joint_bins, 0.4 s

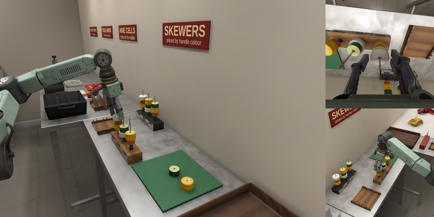R joints -87 100 71 103 80 97 159, 658 267 143, 18 1 -98, -3 100 0, 57. Torso joints 587. Camera 359 -573 489, 50 79 -35, 84 -54 0

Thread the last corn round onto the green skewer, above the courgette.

152 143 123 104 119 136 123 122 128
